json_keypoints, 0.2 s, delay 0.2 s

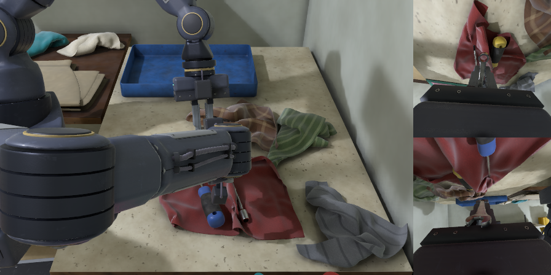R 479 -23 103, -4 85 -52, -100 -5 0, 13. L 477 18 88, 2 -43 -90, 100 5 0, 12. Base. Camera 398 -712 611, 9 80 -59, 99 -11 0
{"right": {"points": [483.9, -125.2, 165.1, 495.3, -22.1, 102.6, 462.1, -23.7, 102.6]}, "left": {"points": [473.8, 69.9, 196.4, 492.7, 19.1, 88.1, 460.3, 17.4, 88.1]}, "base": [0.0, 0.0, 0.000]}

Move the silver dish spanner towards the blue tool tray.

{"right": {"points": [483.9, -124.5, 164.3, 511.3, -20.5, 101.9, 446.2, -23.8, 101.9]}, "left": {"points": [473.7, 70.1, 196.3, 486.6, 18.8, 88.1, 466.6, 17.7, 88.1]}}
